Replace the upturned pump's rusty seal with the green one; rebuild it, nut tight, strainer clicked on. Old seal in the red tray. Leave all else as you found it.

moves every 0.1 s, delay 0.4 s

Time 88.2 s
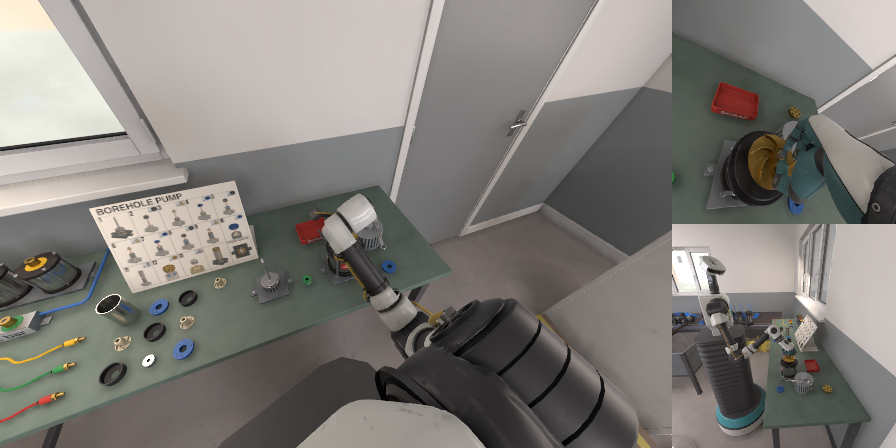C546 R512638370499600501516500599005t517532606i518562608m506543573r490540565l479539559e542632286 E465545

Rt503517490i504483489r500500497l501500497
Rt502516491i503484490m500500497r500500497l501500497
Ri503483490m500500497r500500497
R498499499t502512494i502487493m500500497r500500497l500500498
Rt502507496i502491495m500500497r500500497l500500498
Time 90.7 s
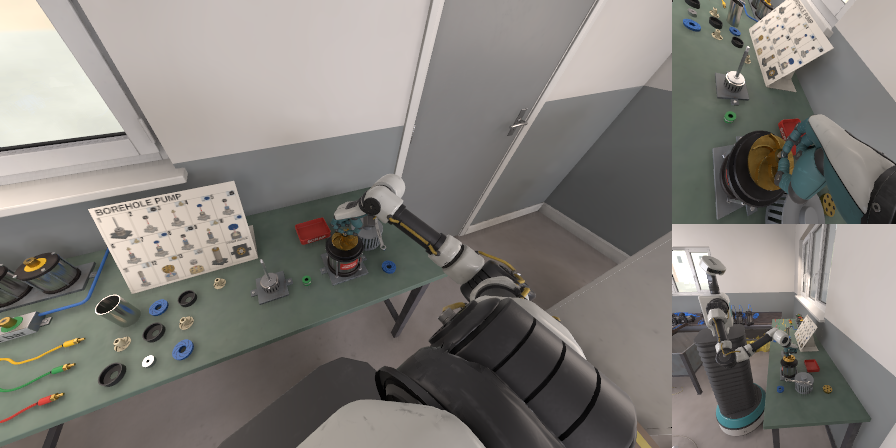C546 R510638371501600501405500530001t516536606i518559608m506545563r490543556l478542551e580606302 E465545

R502499497500545499500
R502499497500551500500
R501499499500551500500t501500501i500501500m500499504r500500503l501498502
R499499499500550500500t501500501i500501500m500500506r500499504l501498503
R499499499500550500500m500500506r500497505l501498506
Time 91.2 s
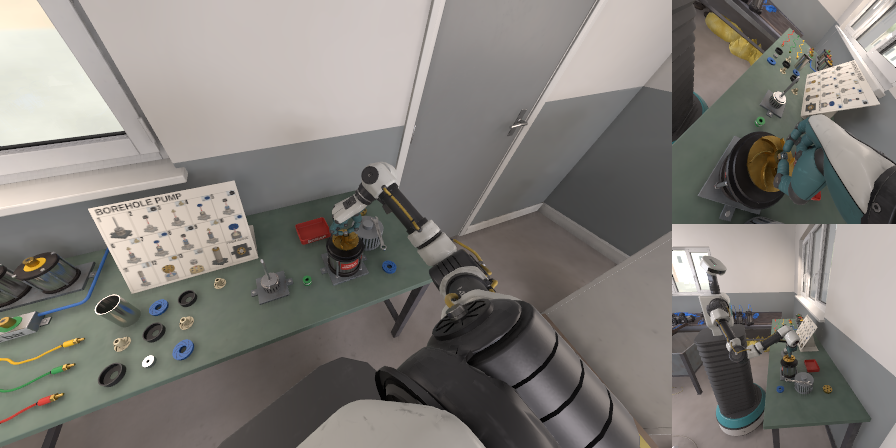C546 R510639370500600500400500492007t516531605i518563608m506545563r490543556l478542551e575607306 E465545

R499499499501550500500t501499500m500500506r500498505
R500499499501552500500m500499505r500500504l500499503
R500499499500552499500m500500502r500501503l500500502
R499499499500552499500m500500502r500500502l500500502
R499499498499553499500t500505500i500495500r500499502
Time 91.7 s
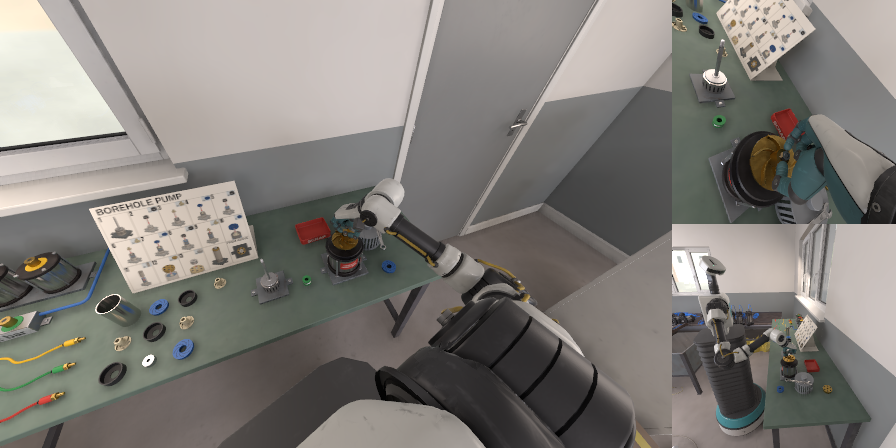C546 R510638370500600499424500565009t517530606i518564608m506544569r490541560l479540554e580610297 E465545

R499499497499556499500
R498499497499545498500i501495500
R498500498500504498500i501495500
R500500500500465499500t500501500i500499499
R502499500500448499500t500502500i500500499
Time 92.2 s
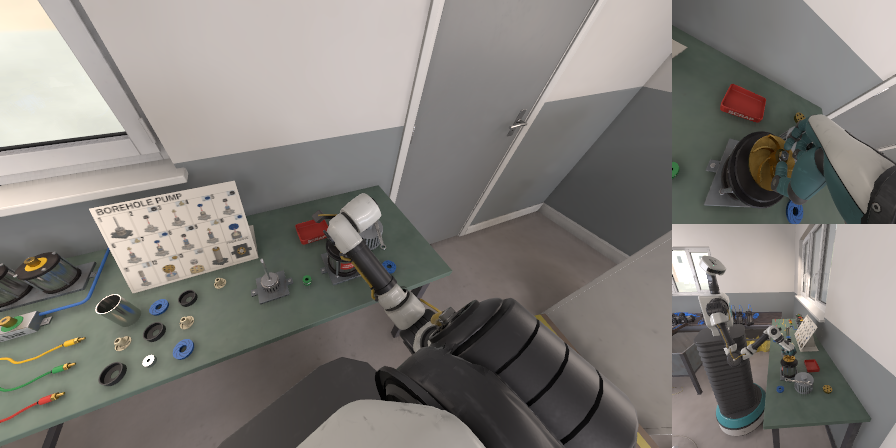C546 R511638370499600501503500600008t518530606i518564608m506543573r490540565l479539559e546631287 E465545

R501498499500446499500t501503497i501495497
R498498499500447500500t501510494i503487494m500500497r500500498l500501498
R497498499499447500500t501516490i503482490r500500497l501500497
R497498498499448500500t501516491m500500497l501501497
R497498498499449501500t502516491i501483490m500500497r500500497l501501498
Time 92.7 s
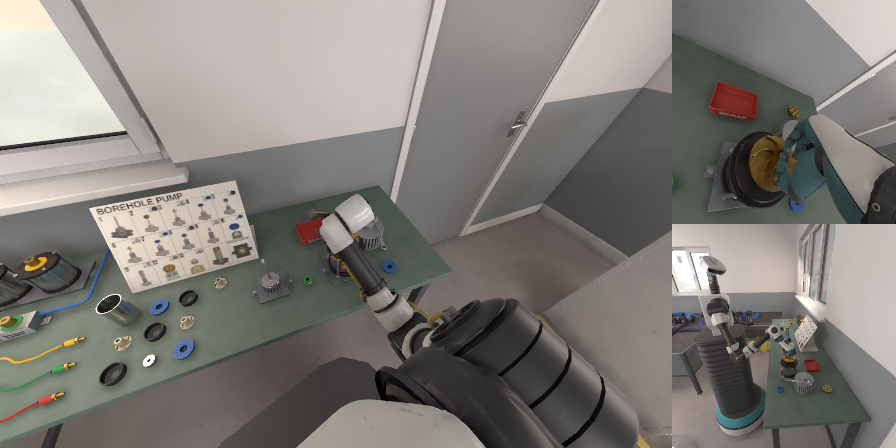C546 R512639370500600501500499600003t518534607i518560608m506543574r490540566l479539559e548631287 E465545

R498498498500450501500t504516491m500500497r500500497l500500498
R498498499500451501500m500500497l500500498
R498498499500451501500t504515492i503484491r500500498
R498498499500449501500t501507496i501492496r500500499
R498498498500446501500t499500500i501500500m500500502r500500501l500500501
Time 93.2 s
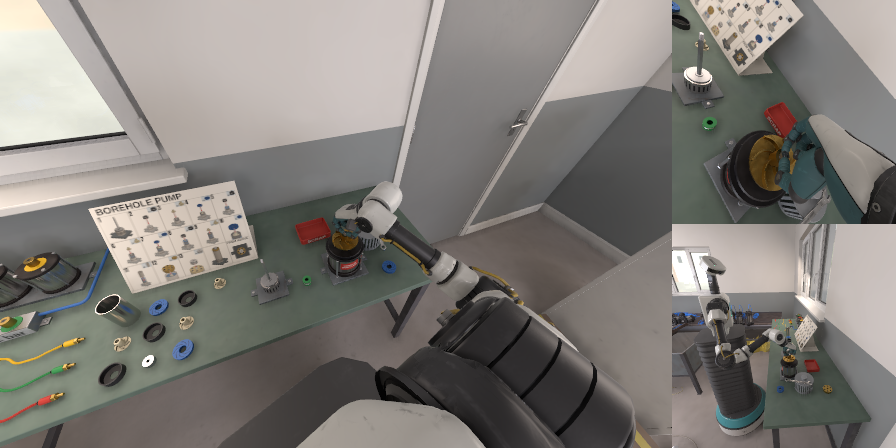C546 R510639370501600500416501555000t516536605i519557607m506544569r491540562l479540556e581607300 E465545

R498498498500471500500t499497500i500502500m500500502
R499498499500513500500t499496501i500504499
R501499498500543499500t500496499
R502498497500552500500i500503500
R501498498500551501500t501499500i500503501m500500502r500500502l500500502
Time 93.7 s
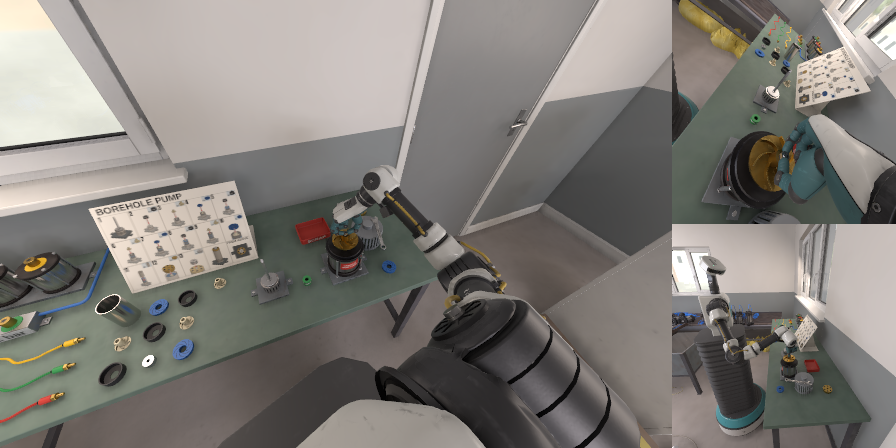C546 R510639371500600500402500479001t516535606i518558608m506543568r491540560l479540554e568608310 E465545

R499498499501550501500m500500503l501499502
R498498499501549500500i499501500r500500502l500500502
R498498499500550500500m500500502r500500502l500500502
R499499499500552500500t501499500m500500502l500500502
R500499498500552500500r499500502
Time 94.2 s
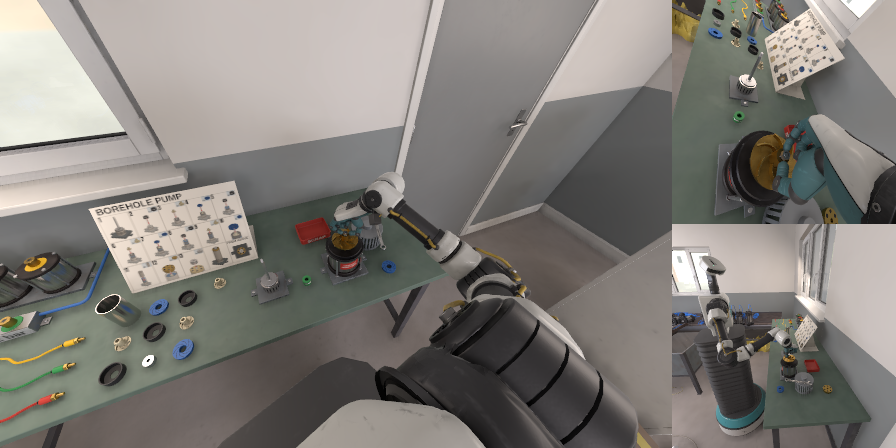C546 R510639371500600499406501534008t516530605i519563607m506543570r491540562l479540555e580606303 E465545

R499499498500552499500
R499499498500552499500t500505500i500495500m500500501l500500501
R498499497499555499500
R498499497499553498500i500495500
R497499498499534498500i500495500
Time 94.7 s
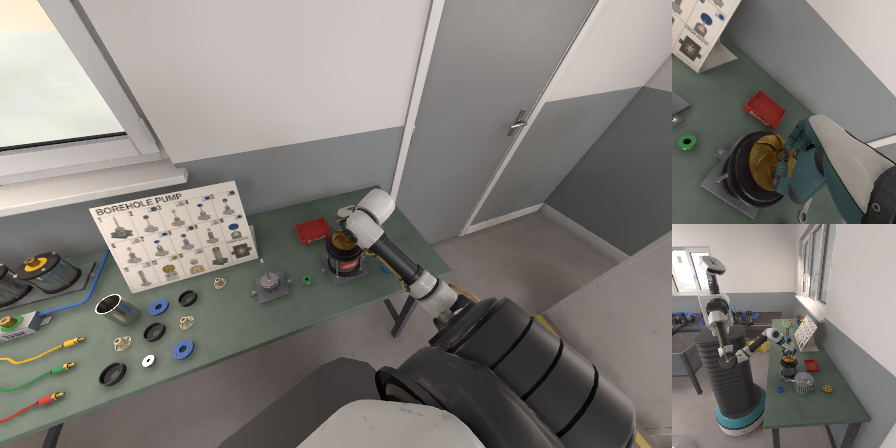C546 R511638370499600500466500594009t517530606i518564608m506543573r490540565l479539559e564624290 E465545

Ri500500499
R500499498t500497500i500499499
Rt502505497i502492496m500500499r500501499l501500499
R499498498500500500500t502513493i503485492m500500497r500500497l501500497
Rt503517491i504482489m500500497
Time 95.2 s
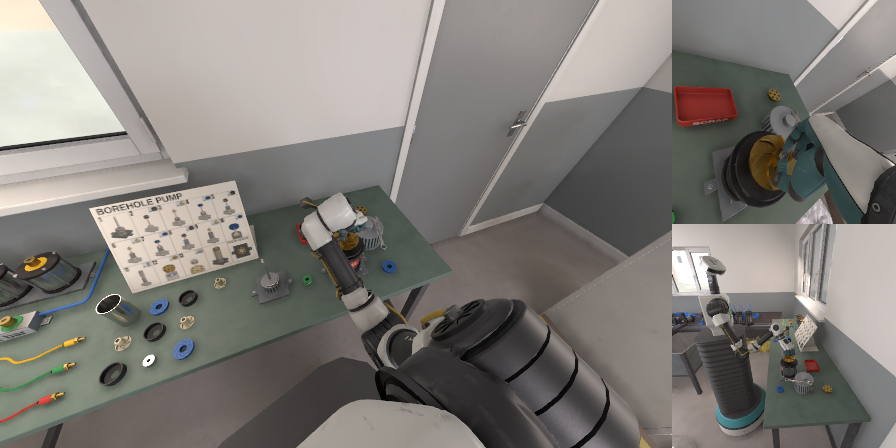C546 R511638370499600500548500588003t517534606i518560609m506543574r490540566l478539560e529632286 E465545

R499498498500495500500t502515492m500500497r500500497l501500497
R500498499500475500500t502516491i503482489m500500497r500500497
R500498500501455500500m500500497l500500498
R500498500501446500500t501514493i503484491m500500497r500500497l500500498
R500499500501446500500t501516491i503483489m500500497l500500498
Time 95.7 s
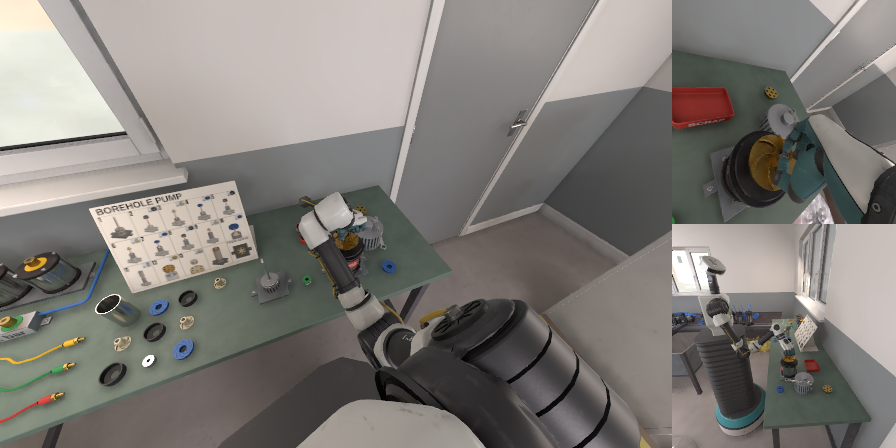C546 R511639370500600500549500587000t518536605i518558607m506543571r490540563l479540557e528632286 E465545

R499499500500447500500m500500497r500501497l500501498
R498499499500448500500t502516490m500500497l500501498
R498499499500449501500m500501498l500501498
R498498499500449501500
R498498499499451501500m500501499r500501499l500501499
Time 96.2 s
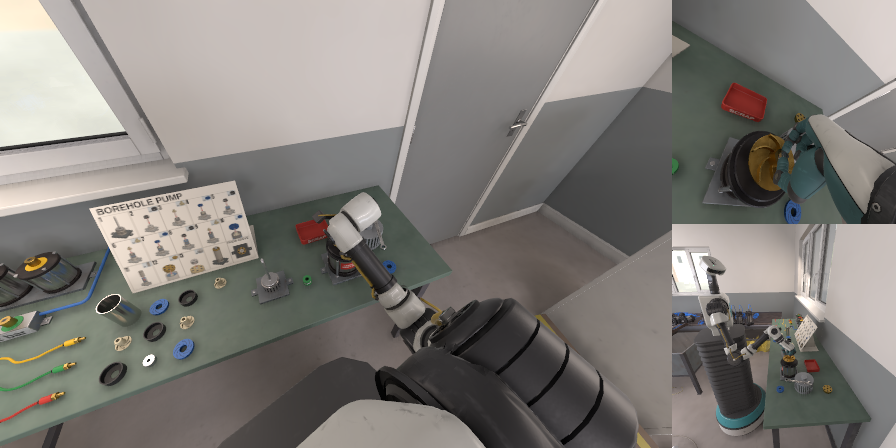C546 R511638371501600500474500597000t518536606i519558608m506543566r490540559l479540554e564625291 E465545

R498498499500452501500
R498498499500452501500t502515492m500501499
R498498498500449501500t501507496i502491496
R498498498500446500500t500499500i500499500m500500501r500499500
R498498498500467500500t500498500i499502500m500499501
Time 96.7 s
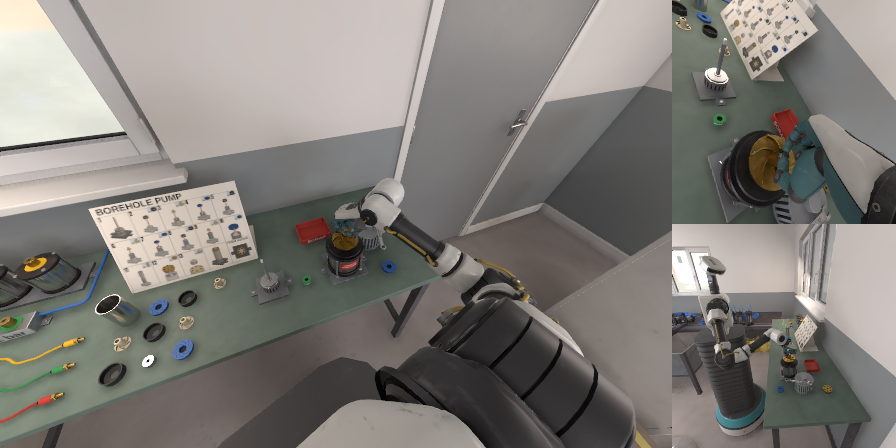C546 R510639370501600500409501542000t518536605i519558607m506544563r490541557l478541551e580606302 E465545

R499498499500508500500t500496501i499504499
R501499499500541500500t500495500i499506500m500499503r500500503l500499501
R502498497500551500500t499495500m500500506r500499504l501497503
R501498498500552500500t500498500m500499507r500500507l501498506
R499498499501550500500m500500506l500499504
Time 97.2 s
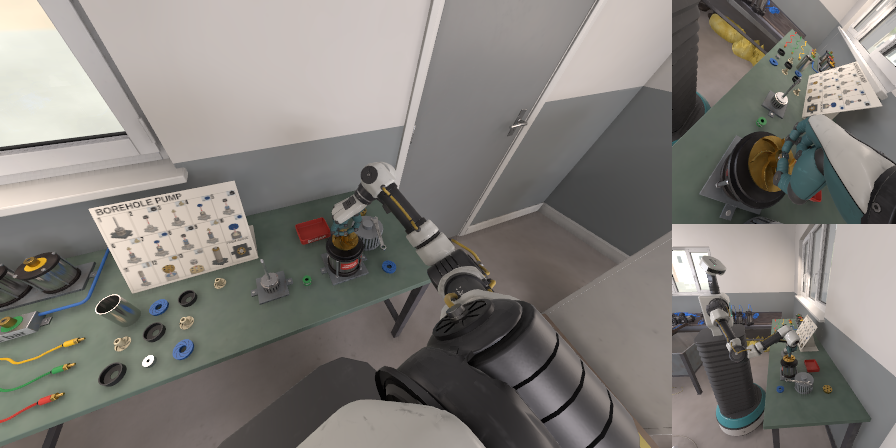C546 R510638370500600500404500471003t518534606i519559608m506545564r490540557l478542551e566608311 E465545

R499498499501550500500m500500504l500500502
R499499499501550500500m500500503r500500502l500500502
R499499499501551500500r500500502
R499499499500552500500
R499498498500552499500l501500502
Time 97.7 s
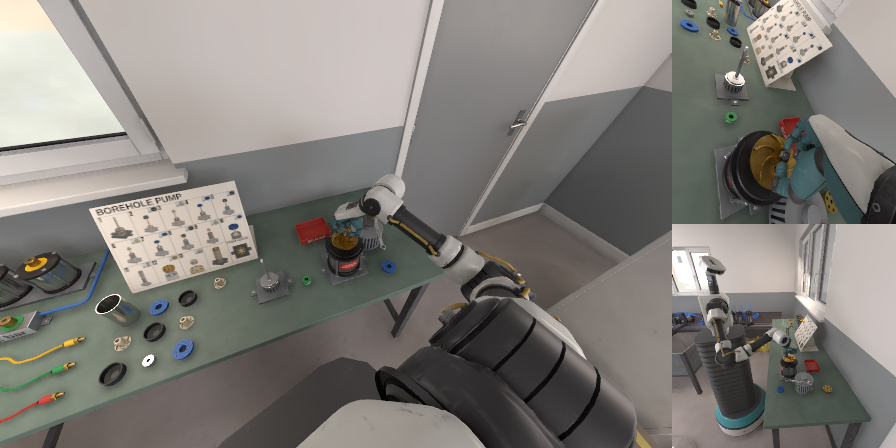C546 R510638371500600500417501555010t518529606i518564608m506543572r490540564l478539556e581609298 E465545

R499499498500552499500t500505500i501495500
R499499497499555499500
R498499497499550499500i501495500
R498499498500513498500i500495500
R500499500500472498500t500501500i500500499
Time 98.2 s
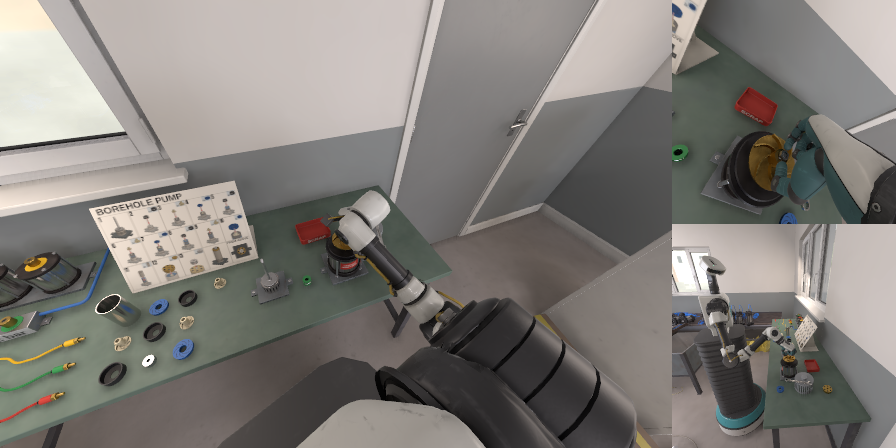C546 R511638370499600500482500598010t518529606i518565608m506543574r490540566l479539559e556628288 E465545

R502499500500450499500t500502500
R501498500500446500500t500502499i501495498
R499498499500447500500t501509495i502488495m500500497r500500498l500500498
R497498499500447500500t501516490i503482490r500500497
R497498499500447500500t501517490i503482489m500500497l501500497
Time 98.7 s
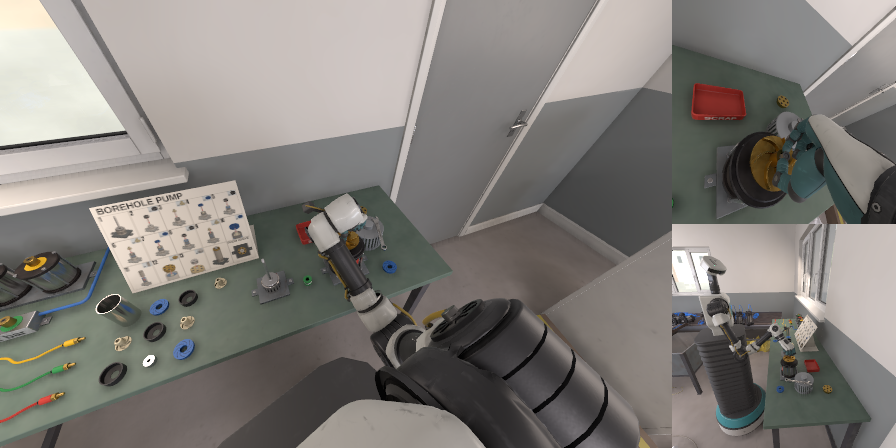C546 R512638370500600500513500599003t518534606i518560608m506543574r490540566l479539560e547631287 E465545

R498498498500448501500t502517491i503482489m500500497r500500497
R498497498500450501500m500500497r500500497l501500497
R498497499500451501500m500500497
R498498499500451501500t504516490m500500497r500500497l500500498
R498498499500449501500t502509495i502490495m500500499r500500499
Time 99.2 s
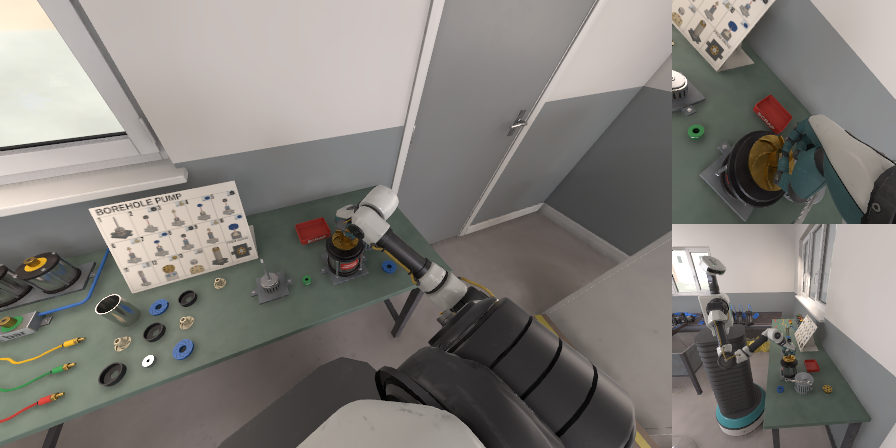C546 R511639370501600500429501571000t517536605i519557607m506543571r490540563l479539557e580610297 E465545

R498498498500446500500t499500500i500499500m500500502r500500501l500500501
R498497498500464500500t500498500i500502500
R499498498500505500500t500496500i499504500
R501498498500538500500t501495501i499506500m500500502r500500502l500500502
R502498497500550500500t501494501m500500503
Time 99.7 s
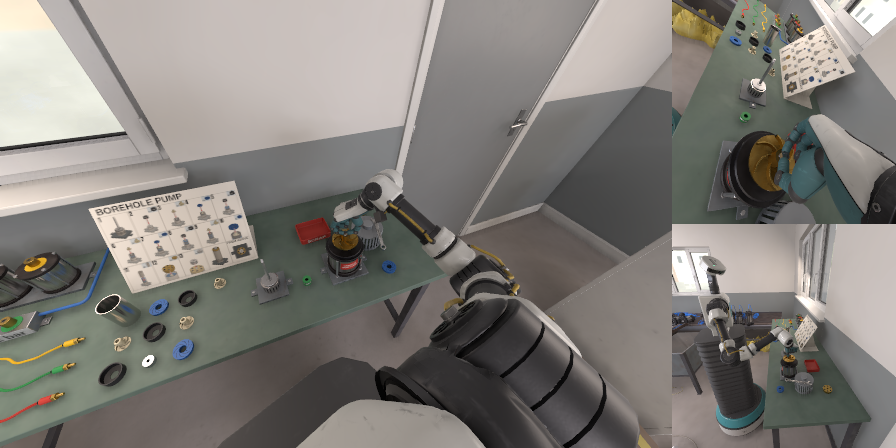C546 R510639371500600500400500492000t516536606i520558608m506543567r491540560l479539554e569608310 E465545

R501497498500550500500t501498500i499503500m500500504r500500502
R500498499501549500500r499500502l500500502
R499499499501549501500
R498499499501549501500m500500501r500500502l500500502
R499499499500551500500
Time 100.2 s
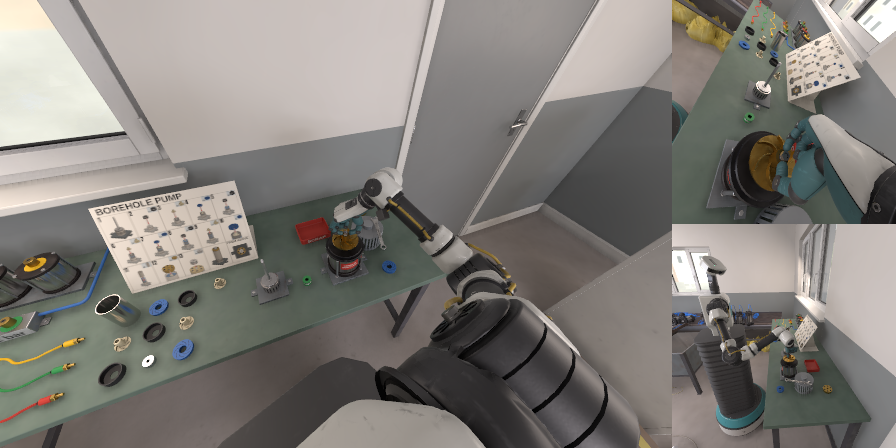C546 R510638370501600499402501521010t517528607i518564608m506543571r491540563l479539557e580606303 E465545

R499499499500552500500r500501501
R499499498500552499500
R499499498500552499500t500503500i500496500
R498499497499554499500t500505500i500495500
R498500497499556499500i500495500
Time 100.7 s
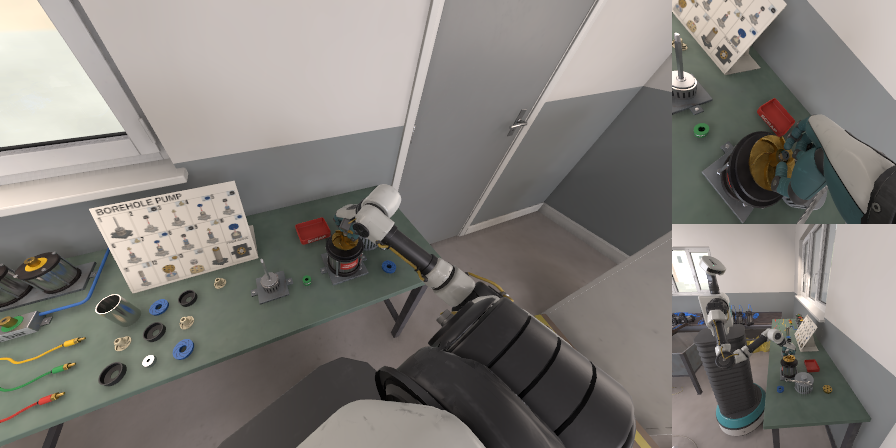C546 R511638370499600500453500588010t517529606i518565608m506543574r490540565l479539559e567623291 E465545

R498499497499540499500i501495500
Ri500499500
R499499499499504499500t500502500i500500499
Rt501500499i501496498
Rt501507496i502489495m500500498r500500498l500500498
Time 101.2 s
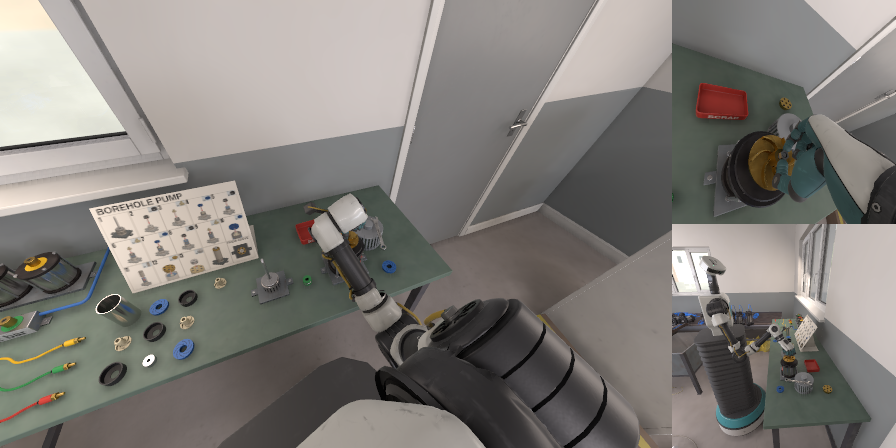C546 R511638370499600501535500594004t517533606i518561608m506543574r490540566l479539559e534633286 E465545

R499498499500491500500i502489495m500500497r500500497l501500497
R500499499500470500500t501508496i502490495m500500497r500500497
R500498499501452500500t502509495i502489494m500500497r500500497l501501497
R500498500501446500500t501508496i501491495m500500497r500500497
R499498500500447500500t501509495i501490494m500500497r500500497l500500498
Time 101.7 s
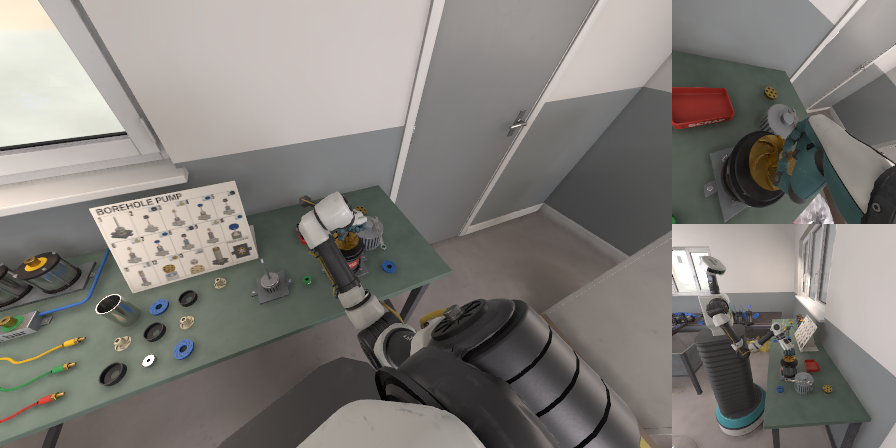C546 R511638370500600500550500587002t517535606i519559608m506543573r490540565l479539559e527632287 E465545

R499498499500447500500t501511494i503488494m500500497r500500497l500500498
R498498499500447501500t501514492i503486492m500500497l500500498
R498498498500448501500t501515491i501484490m500500497r500501497l500501498
R497498499499450501500m500500497l500501498
R498497499499451501500t504515492m500501498
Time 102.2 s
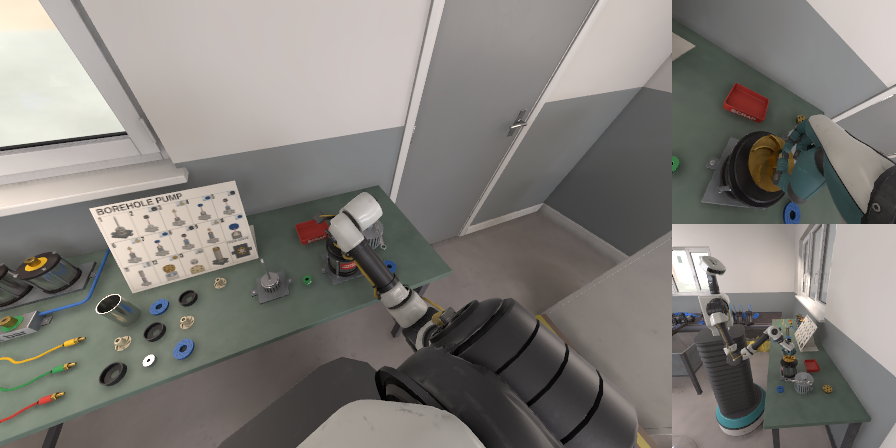C546 R511638371501600500480500598000t518535605i518557607m507543568r490540560l479540555e556628289 E465545

R499497500500451501500r499501499l500501499
R499498500500452501500t503513493i502487492m500501499
R498498499500449501500t501506497i501494497r500501500
R498498499500447501500t499499500i501500500m500499501r501499500l500499500
R498497499500474501500t499497500i500502500m500499501
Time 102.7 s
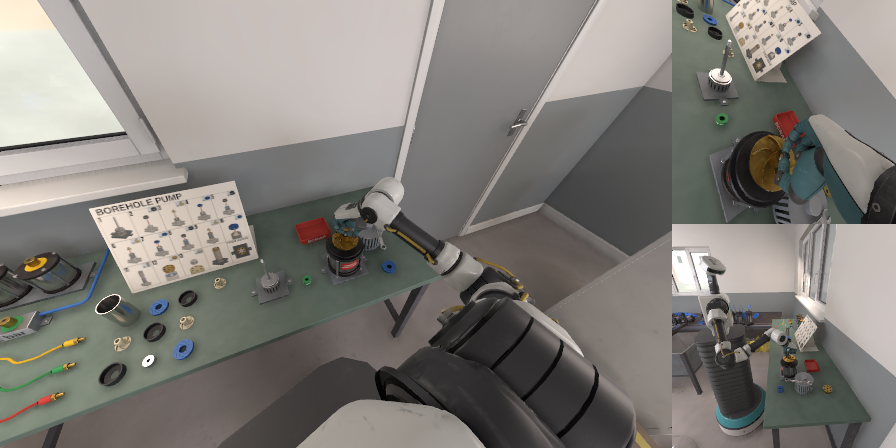C546 R510638370501600500408501538000t517536605i519557607m507544563r490541557l478541551e580606303 E465545

R499498499500517500500t499495500i499504499
R502498498500545499500t499494501i499506500m500500504r500499502l501499502
R502498497500552500500t500496501i499505500m500500506r499499506l501499505
R500497497500551501500t501499501m500500506r499500505l500500504
R499498498501550501500m500500506r500500503l500499503
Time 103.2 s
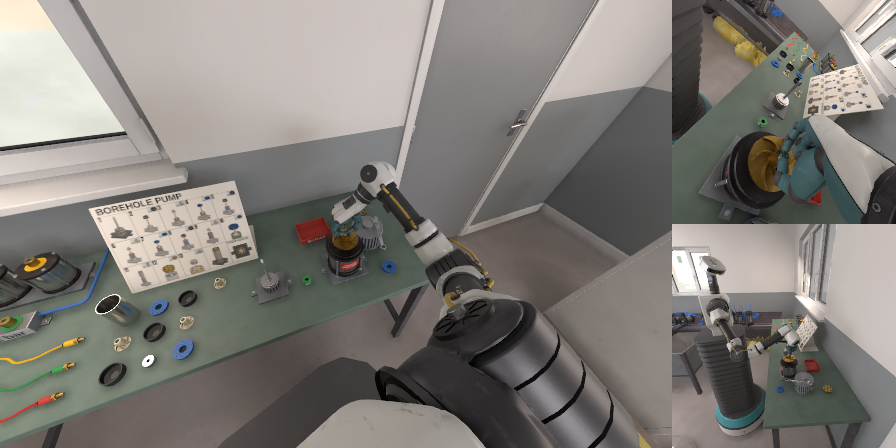C546 R510638370500600500403500475003t517533605i519559607m507544564r491541556l478541551e570608309 E465545

R499499499501549500500r500500502l500500502
R498499499500550500500m500500503r500500502
R499499499500551500500r500500502l500500502
R499499499500552500500r500500502
R499499498500552499500r500500502l500500502
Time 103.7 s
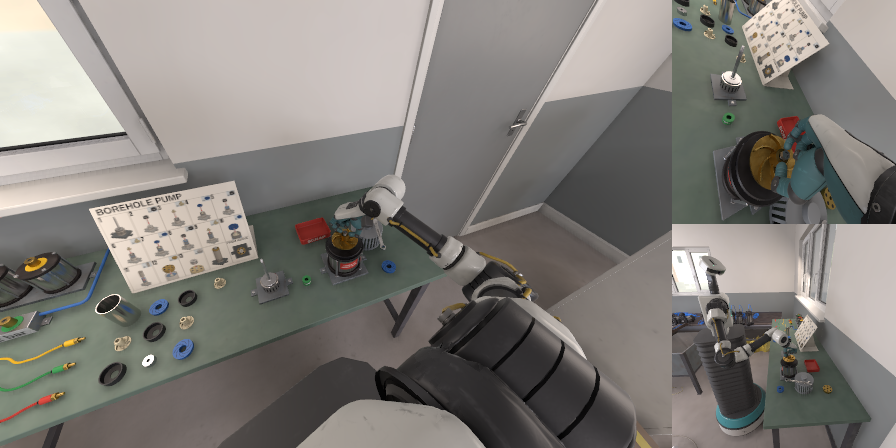C546 R511638370500600500419500558010t518529606i518565607m507543572r490540562l478539556e581610298 E465545

R499499498499553499500t500505500i500496501r500500502l501500502
R498499497499556499500
R498499497499545499500i500495500
R498500498500504498500t500502500i500495500
R500500501500465498500i500499500
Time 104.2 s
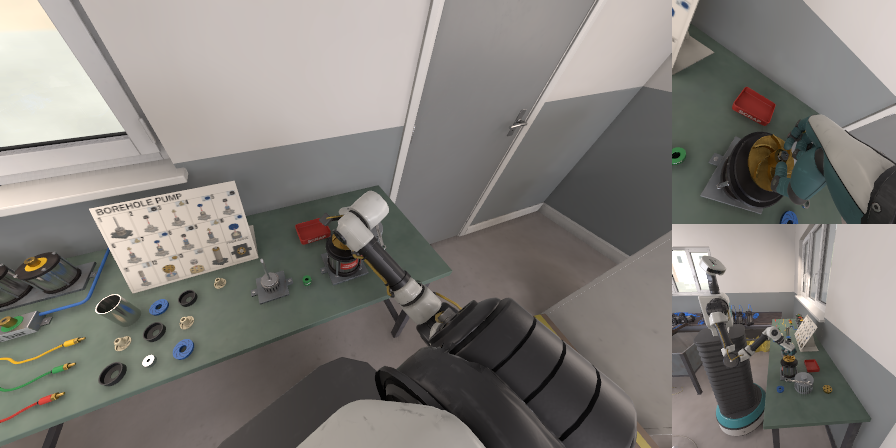C546 R511638370499600501485499599010t518529606i518565607m507543574r490540565l478539558e555629288 E465545

R502499500500448499500t500500499i500499499
R501498499500446500500t501505496i502492495m500500499r500501498l500500498
R498498499500446500500t501513492i503486491m500500497r500500497
R496498499499446500500t502517490i504483489r500500497l500500497
R495498498499448501500t502515492i503484490m500500497r500500497
